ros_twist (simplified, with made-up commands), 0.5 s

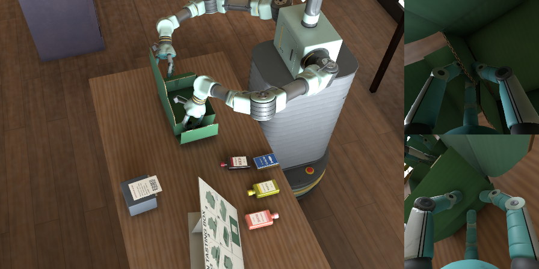R 626 -145 89, 21 82 -53, 31 -57 -76, 33, tips 0 -26 147, 22 11 146, -20 12 147. L 603 140 55, 32 2 -95, 5 -100 0, 0, tips 0 7 146, 6 -5 145, -3 -5 145. Base. Camera 906 1322 1586, -18 -58 -80, -96 29 1

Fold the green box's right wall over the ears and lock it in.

right_twist: {linear: {x: -0.001, y: 0.009, z: 0.000}, angular: {x: 0.01, y: -0.01, z: 0.00}}
right_gripper: {position: 0.032}
right_thumb: {thumb_x: 0.000, thumb_y: 0.002, thumb_z: 0.000}
right_index: {index_x: 0.000, index_y: 0.000, index_z: 0.000}
right_middle: {middle_x: 0.000, middle_y: 0.000, middle_z: 0.000}
left_twist: {linear: {x: 0.000, y: 0.000, z: 0.000}, angular: {x: 0.00, y: 0.00, z: 0.00}}
left_gripper: {position: 0.040}
left_thumb: {thumb_x: 0.000, thumb_y: 0.000, thumb_z: 0.000}
left_index: {index_x: 0.000, index_y: 0.000, index_z: 0.000}
left_middle: {middle_x: 0.000, middle_y: 0.000, middle_z: 0.000}
cmd_vel: {linear: {x: 0.000, y: 0.000}, angular: {z: 0.000}}
